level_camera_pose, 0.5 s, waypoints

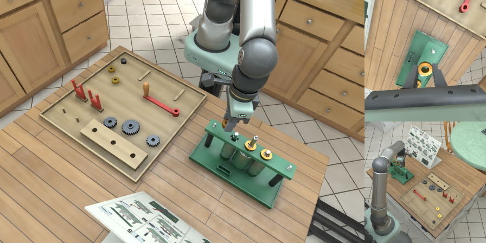R 184 530 389, -1 100 0, 5 0 100, 30. Base. Camera 718, 8 81 58, 99 -10 0
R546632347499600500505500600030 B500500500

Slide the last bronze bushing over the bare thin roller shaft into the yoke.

R554634344500600500505500600000
